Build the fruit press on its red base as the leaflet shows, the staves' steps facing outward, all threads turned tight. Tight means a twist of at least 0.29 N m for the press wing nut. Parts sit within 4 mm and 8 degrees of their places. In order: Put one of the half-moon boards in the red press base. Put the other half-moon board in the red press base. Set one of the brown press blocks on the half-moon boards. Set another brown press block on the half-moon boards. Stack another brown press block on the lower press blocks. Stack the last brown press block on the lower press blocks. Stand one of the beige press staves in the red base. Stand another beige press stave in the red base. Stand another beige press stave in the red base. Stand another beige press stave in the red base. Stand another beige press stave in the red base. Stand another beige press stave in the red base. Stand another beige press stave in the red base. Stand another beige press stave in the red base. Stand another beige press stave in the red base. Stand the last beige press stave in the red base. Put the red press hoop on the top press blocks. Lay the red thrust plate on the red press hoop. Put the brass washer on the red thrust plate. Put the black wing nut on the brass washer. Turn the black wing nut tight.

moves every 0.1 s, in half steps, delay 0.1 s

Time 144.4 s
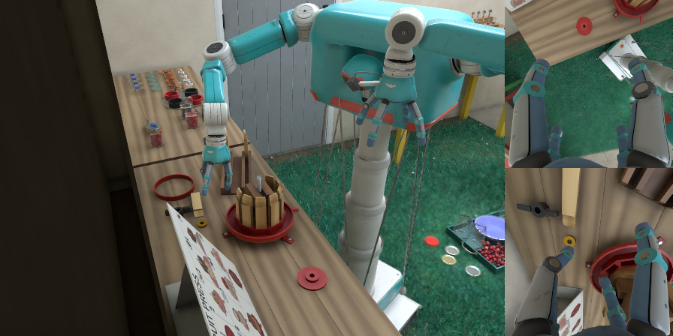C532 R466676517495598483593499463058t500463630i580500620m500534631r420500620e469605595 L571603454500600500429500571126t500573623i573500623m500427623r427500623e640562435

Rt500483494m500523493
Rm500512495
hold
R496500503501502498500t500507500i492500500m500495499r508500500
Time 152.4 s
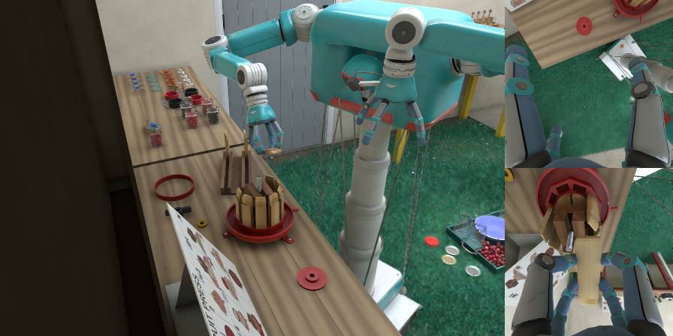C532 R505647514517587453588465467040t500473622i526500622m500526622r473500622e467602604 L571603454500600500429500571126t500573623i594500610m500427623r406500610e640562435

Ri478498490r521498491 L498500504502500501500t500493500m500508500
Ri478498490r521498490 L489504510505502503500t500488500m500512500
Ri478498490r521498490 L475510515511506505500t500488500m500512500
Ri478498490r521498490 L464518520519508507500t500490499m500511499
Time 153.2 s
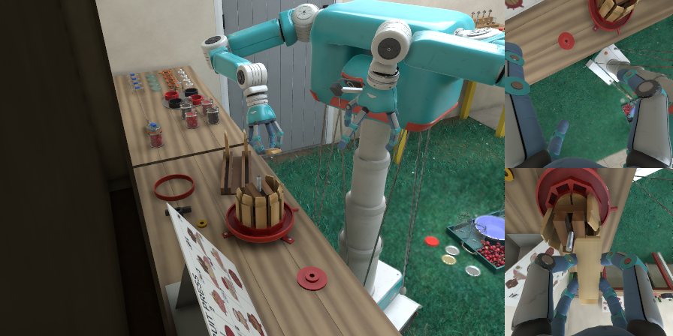C532 R505647514517587453588465467040t500473622i526500622m500526622r473500622e467602604 L560609461494598517436483575096t500556623i596500608m500447623r404500608e633568434

Ri478497490r521497490 L444528533526512515500t500493500m500512500
Ri478497490r521497490 L444530533526510515500t500492500m500512500
Ri478497490r521497491 L444530533526510515500t500491500m500512500
Ri478497490r521497491 L443530535525510517500t500492500m500512500
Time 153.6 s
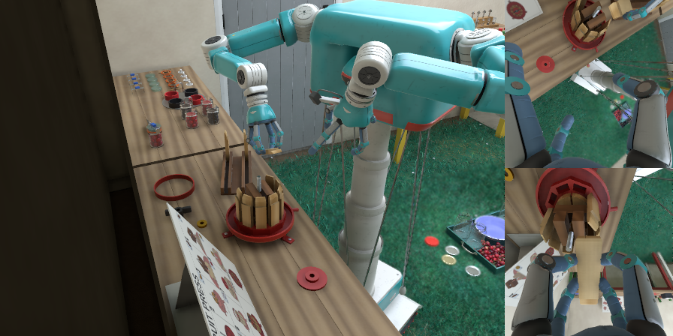C532 R505647514517587453588465467040t500473622i526500622m500526622r473500622e467602604 L548616468486592538445461574075t500549623i596500608m500460623r404500608e625578434

Ri478497490r521497490 L443528535524510518500t500491500m500512500
Ri478497490r521497490 L444528533524510518500t500488500m500513500
Ri478497490r521497490 L443530535525510517500t500488500m500513500
Ri478497490r521497491 L443530535524510518500t500488500m500511500
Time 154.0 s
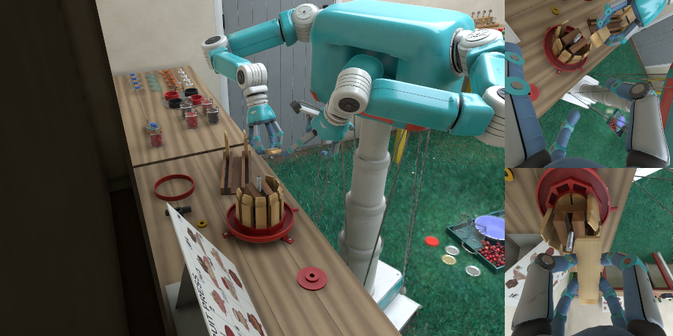C532 R505647514517587453588465467040t500473622i526500622m500526622r473500622e467602604 L535622476479580556456441568051t500538623i596500608m500473624r404500608e617589437

Ri478497490r521497491 L444530533524508518500t500487500m500506500
Ri478497490r521497490 L446530534524508518500t500487500m500504500
Ri478497490r521497490 L449528533523508518500t500493499m500504498
Ri478497490r521497490 L453524528521506517500t500493496i499500501m500514493r501500501
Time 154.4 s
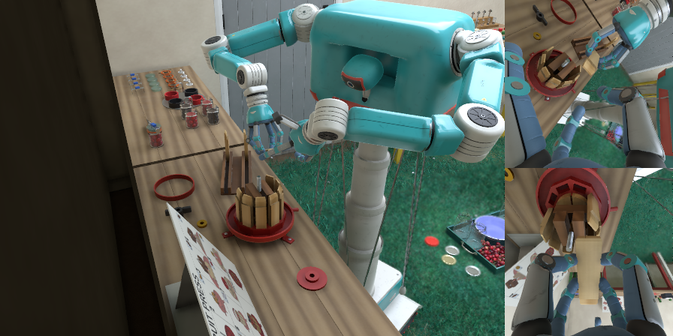C532 R505647514517587453588465467040t500473622i526500622m500526622r473500622e467602604 L522629483474565571470424558026t500522624i596500608m500483624r404500608e608600443

Ri478497490r521497490 L462520524517504515500t500497499i500500501m500502499r500500501
Ri478497490r521497490 L473514518511502510500t500492497i499500501m500510495r501500501
Ri478497490r521497490 L486506511505500507500t500487494i497500503m500515491r503500503
Ri478497490r521497491 L495500506503500504500t500484491i495500504m500521485r505500504
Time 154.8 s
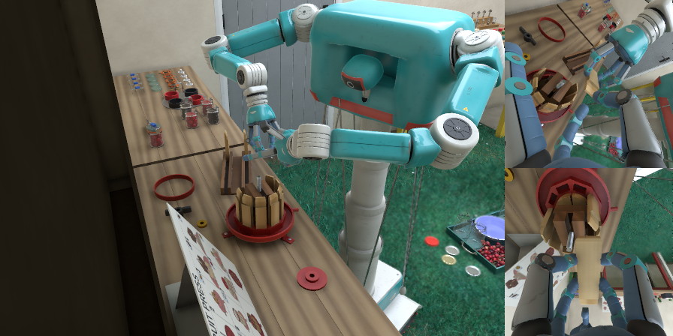C532 R505647514517587453588465467040t500473622i526500622m500526622r473500622e467602604 L513634489471553580480415548012t500516621i596500609m500490620r404500609e601608449

Ri478496490r521496491 L501498503t500506503i501500499m500492504r499500499
Ri478496490r521496490 Lt500507506m500486508
Ri478496490r521496490 Lt500507505
Ri478496490r521496491 L501502507
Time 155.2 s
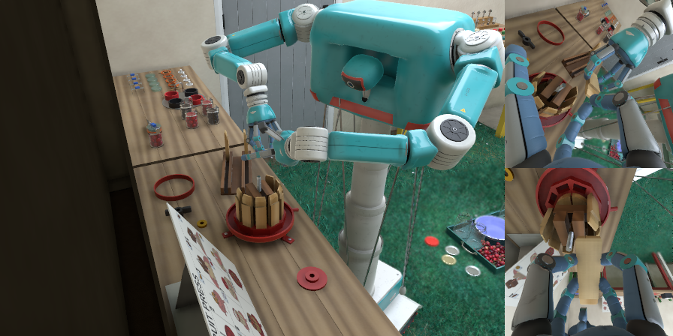C532 R505647514517587453588465467040t500473622i526500622m500526622r473500622e467602604 L512634489470551581481414547006t500513621i594500610m500493619r406500610e601609450

Ri478496490r521496491 L502514519502500501500m500496501
Ri478496490r521496491 L500520529504500502500
Ri478496490r521496491 L496518531
Ri478496490r521496491 L492514530
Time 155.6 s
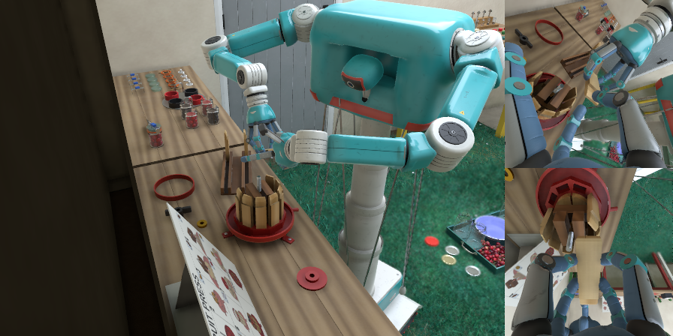C532 R505647514517587453588465467040t500473622i526500622m500526622r473500622e467602605 L512637492470550581481413546017t500515623i596500609m500485623r404500609e601611451

Ri478496490r521496491 L491514527
Ri478496490r521496491 L494510522
Ri478496490r521496491
Ri478496490r521496491
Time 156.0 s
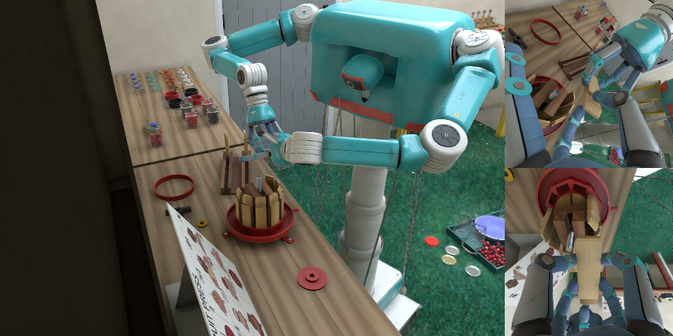C532 R505647514517587453588465467040t500473622i526500622m500526622r473500622e467602604 L510640498469550581482413546017t500515623i596500609m500485623r404500609e599613453

Ri478496490r521496491 L502498501
Ri478496490r521496491
Ri478496490m500480492r521496491 Lt500495500m500505500
Ri478496490r521496491
Ri478496490r521496491 Lt500495500
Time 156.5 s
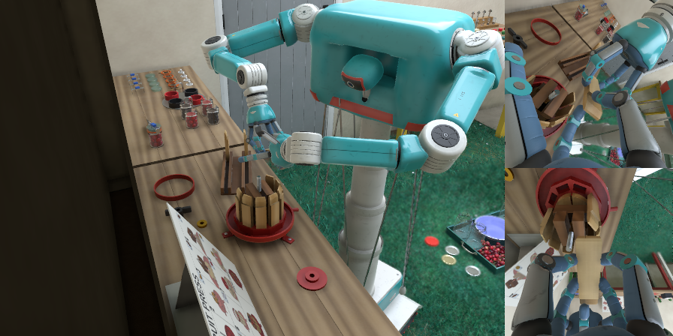C532 R505647514517587453588465467040t500473622i526500622m500526622r473500622e467602604 L510641498469550581482413546014t500514623i596500609m500486623r404500609e599613453

Ri478496490r521496491 Lt500495500m500505500
Ri478496490r521496490 Lt500495500m500505500
Ri478496490r521496490 Lt500495500m500505500
Ri478496490r521496490 Lt500497498m500505498
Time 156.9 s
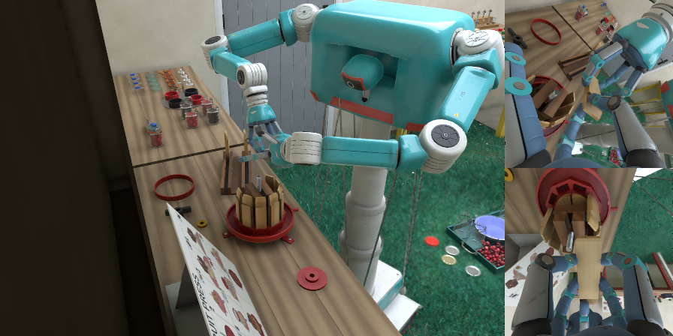C532 R505647514517587453588465467040t500473622i526500622m500526622r473500622e467602604 L510641498469549581482413546006t500509624i596500609m500490624r404500609e599613453

Ri478496490r521496490 Lt500491494i498500502m500514491r502500502
Ri478496490r521496490 Lt500485489i496500504m500522484r504500504
Ri478496490r521496490 Lt500483488i495500504m500523482r505500504
Rt500516493i478496490r521496490 Lt500483489i495500504m500523484r505500504
Ri478496490r521496490 Li495500504r505500504
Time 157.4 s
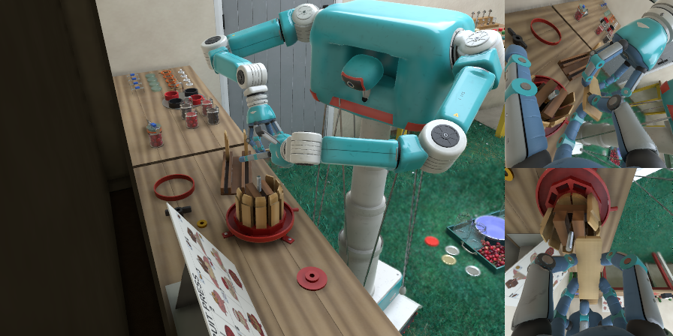C532 R505647514517587453588465467040t500473622i526500622m500526622r473500622e467602604 L510641498469549581482413546002t500508623i592500612m500492623r408500612e599613454

Ri478496490r521496490 Li495500504r505500504
Ri478496490r521496490 Li494500504r506500504
Rt500515494i478496490r521496491
Ri478496490r521496491 Li495500503m500523484r505500503
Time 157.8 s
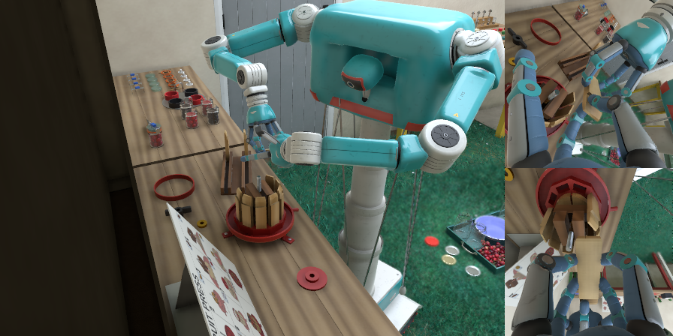C532 R505647514517587453588465467040t500473622i526500622m500527622r473500622e467602604 L510641498469549581482413546002t500507623i586500616m500492623r414500616e599613454

Ri478496490r521496491 Li494500503r506500503
Rt500509497i487497496m500488496r512497496
Rt500501500i499500500m500499500r501500500 Li495500503r505500503
Rt500499500i501500500m500501500r499500500 Li495500503r505500503
Rt500498500i502500500m500502500r498500500
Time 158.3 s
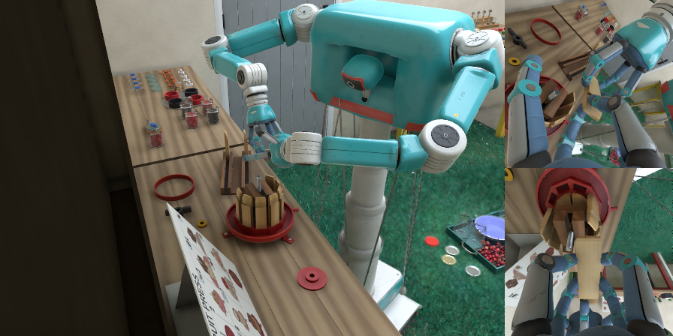C532 R505647514517587453588465467041t500473622i527500623m500527623r472500623e467602604 L510641498469550581482413546002t500507623i580500620m500492623r420500620e599613454

Rt500497500i503500500m500503500r497500500
Rt500493500i507500500m500507500r494500500
Rt500492500i508500500m500508500r492500500
Rt500494500r494500500
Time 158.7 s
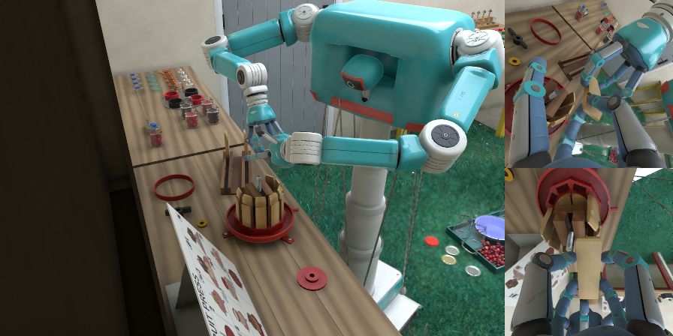C532 R505647514517587453588465467049t500469623i531500623m500531623r469500623e467602605 L510641498469550581482413546002t500507623i576500622m500492623r424500622e599613453

Rt500498500i503500500m500503500
hold
R502492505
R499484511
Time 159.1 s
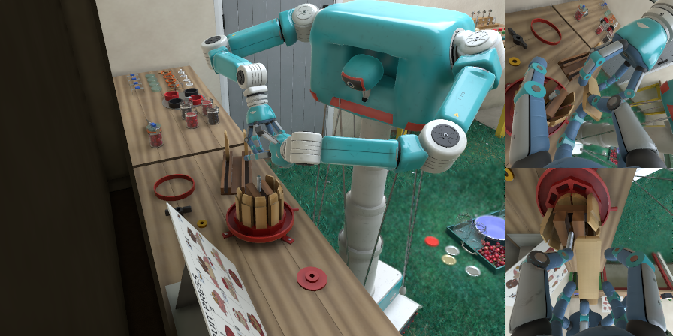C532 R505647514517587453588465467060t500463623i537500623m500537623r463500623e467602605 L510641498469550581482413546002t500507623i576500622m500492623r424500622e599613453

R497470516
R494460522
R490452531e492460525
R484452539502500501500
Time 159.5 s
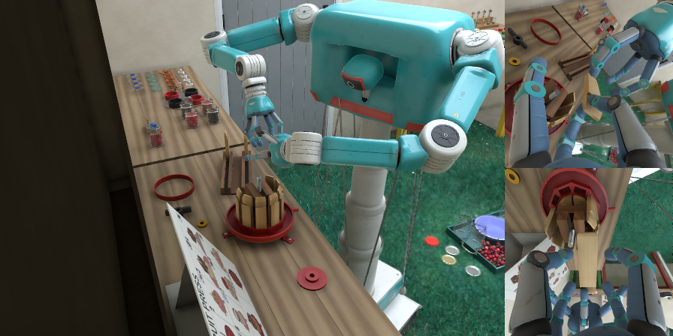C532 R504640517517587453588465467060t500464623i537500623m500537623r463500623e466599607 L510641498469550581482413546002t500507623i576500622m500492623r424500622e599613453

R477468553507500503500
R466498570515500505500
R460524583519500507500
R455538589522500509500
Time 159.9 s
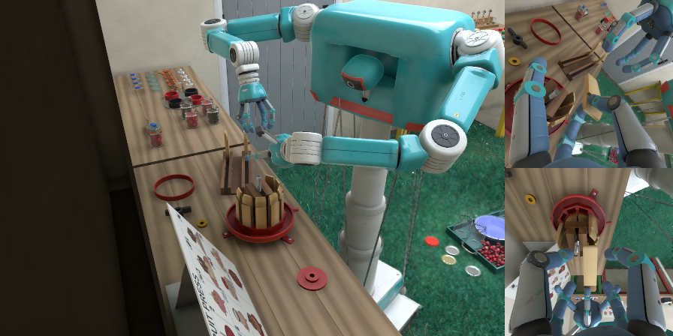C532 R499636528515590458588469465060t500464623i537500623m500537623r463500623e465591618 L510641498469550581482413546002t500507623i576500622m500492623r424500622e599613453

R452542595524500509500
R451542596524500509500
R452542595524500509500
R452542595524500509500
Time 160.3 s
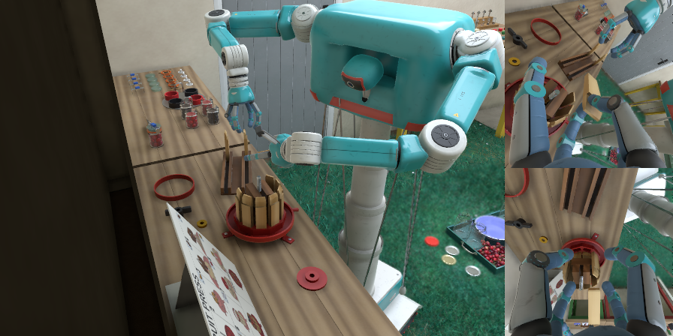C532 R487646551508597476590482460060t500464623i537500623m500537623r463500623e468586632 L510641498469550581482413546002t500507623i576500622m500492623r424500622e599613453

R450542594524500509500
R451540592522500509500
R459534580521500508500e515478529
R469526560515500505500e509484518
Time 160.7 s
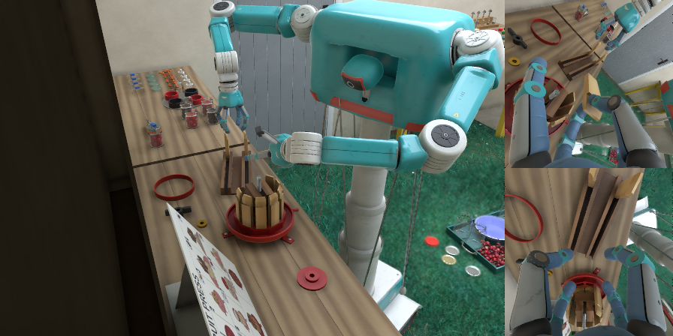C532 R477656572502600494591495458060t500464623i537500623m500537623r463500623e472582643 L510641498469550581482413546002t500507623i576500622m500492623r424500622e599613453

R482514538509500504500
R494506517
R500500504502500501500
hold
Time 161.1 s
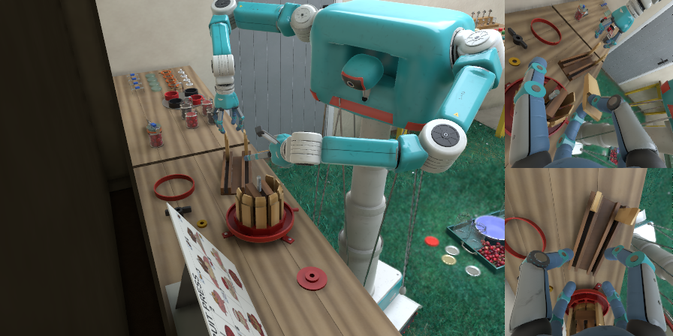C532 R473659579500600500591500458060t500464623i537500623m500537623r463500623e473580647 L510641498469550581482413546002t500507623i576500622m500492623r424500622e599613454

R500496500
L501496503496500498500
L501496503487500496500
L502494501474500490500
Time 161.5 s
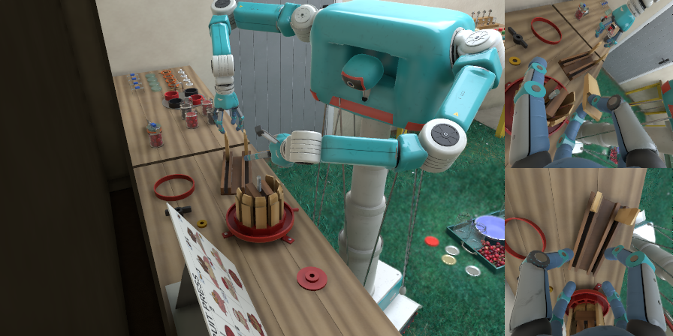C532 R473659579500600500591500458060t500464623i537500623m500537623r463500623e473580646 L510641498470552580481414548002t500507623i576500622m500492623r424500622e599613453

L499492502462500486500
L500492504455500483500
L500494504451500481500
L500494504451500481500
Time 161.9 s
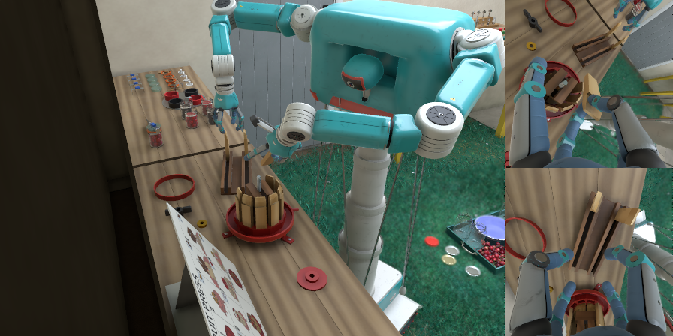C532 R473659579500600500591500458060t500464623i537500623m500537623r463500623e473580646 L510641498477575562473434570002t500507623i576500622m500492623r424500622e595602452

L499492506451500483500
R502498501 L500490504451500483500
L500490504451500481500
L500486504451498481500
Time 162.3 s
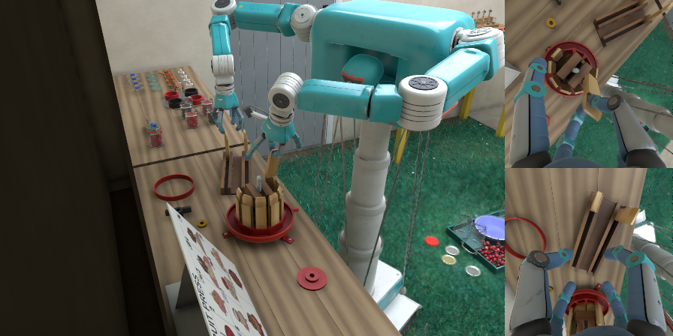C532 R473659579500600500591500458060t500464623i537500623m500537623r463500623e473580646 L510640498487593534467463587002t500507623i576500622m500492623r424500622e586588456

L499476506452498484500
L500454504464500487500
L501416503481500493500
L504402502
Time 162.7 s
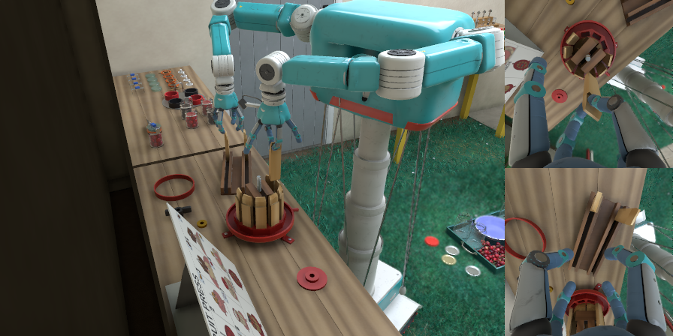C532 R473659579500600500591500458060t500464623i537500623m500537623r463500623e473580646 L510633498500600500464500593002t500507623i576500622m500492623r424500622e576576466

L504418502
L502448501
L501476503
hold
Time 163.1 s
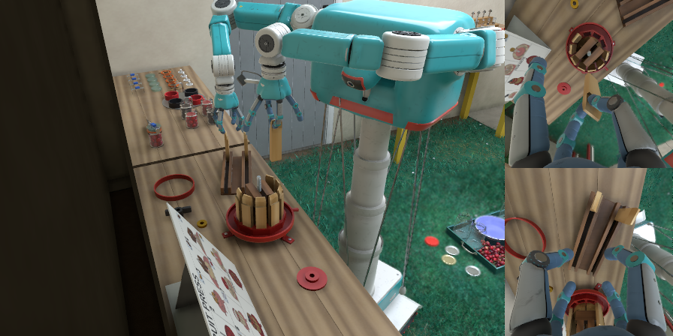C532 R473659579500600500591500458060t500464623i537500623m500537623r463500623e473580646 L511618498500600500464500593002t500507623i576500622m500492623r424500622e576566468

hold
B500500499
B503500491
B508500475
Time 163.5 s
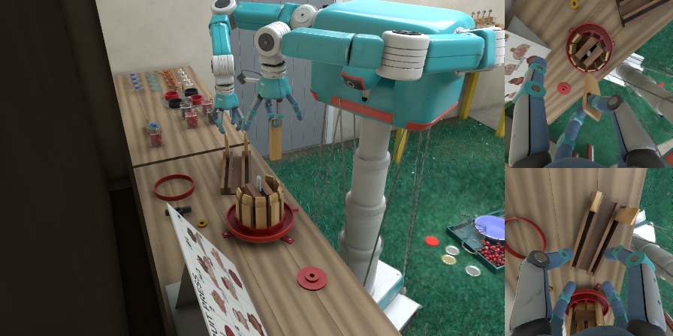C532 R473659579500600500591500458060t500464623i537500623m500537623r463500623e473580646 L511618498500600500464500593002t500507623i576500622m500492623r424500622e576566468

R499498502 L499498502 B514499456
L496498503 B517498445
R499500502 B518497445
L500498500500502500500 B516495455
